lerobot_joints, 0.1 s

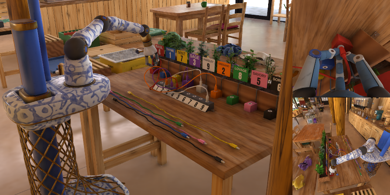R joints -45 76 -55 55 52 58 -1, 687 229 872, 24 -7 -97, 97 7 24, 3, tips 0 -13 141, -6 7 142, -3 -5 144. Torso joints 577. Base. Camera -530 -1472 1505, 52 77 -38, 82 -57 -4
{"j1.pos": -45.3, "j2.pos": 75.9, "j3.pos": -54.8, "j4.pos": 54.9, "j5.pos": 51.8, "j6.pos": 57.6, "j7.pos": -1.1, "grip.pos": 2, "thumb_x.pos": 0.0, "thumb_y.pos": -12.9, "thumb_z.pos": 141.4, "index_x.pos": -6.3, "index_y.pos": 7.2, "index_z.pos": 141.5, "middle_x.pos": -3.2, "middle_y.pos": -5.2, "middle_z.pos": 143.8, "t1.pos": 576.9, "forward.pos": 0.0, "left.pos": 0.0, "turn_left.pos": 0.0}

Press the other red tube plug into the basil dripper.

{"j1.pos": -45.1, "j2.pos": 76.9, "j3.pos": -54.4, "j4.pos": 53.9, "j5.pos": 52.0, "j6.pos": 57.3, "j7.pos": -0.5, "grip.pos": 30, "thumb_x.pos": 0.0, "thumb_y.pos": 11.0, "thumb_z.pos": 126.5, "index_x.pos": -31.9, "index_y.pos": -18.8, "index_z.pos": 106.6, "middle_x.pos": 34.1, "middle_y.pos": -20.2, "middle_z.pos": 103.4, "t1.pos": 576.6, "forward.pos": 0.0, "left.pos": 0.0, "turn_left.pos": 0.0}
